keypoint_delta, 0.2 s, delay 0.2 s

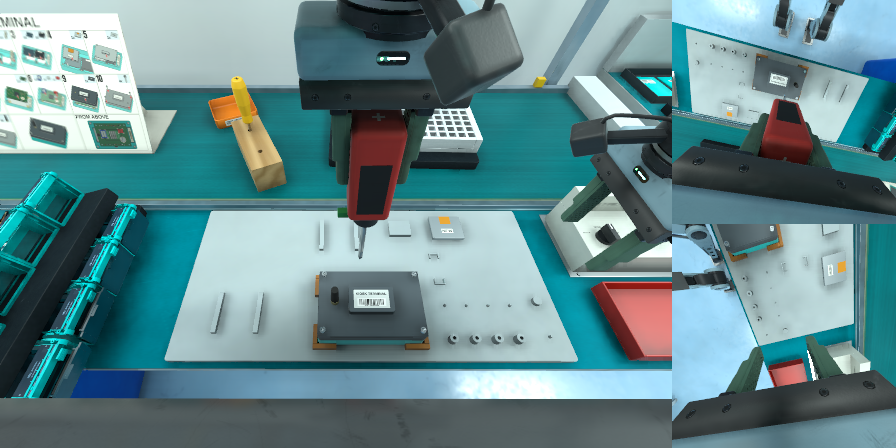R 308 301 197, 0 100 1, 2 -1 100, 60. L 33 187 198, 0 100 -1, -100 0 -1, 42. Base. Head 0 54. Camera 517, 0 81 58, 100 0 0

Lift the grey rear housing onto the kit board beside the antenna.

R406529490 L402491477509499498490499498 B500500500
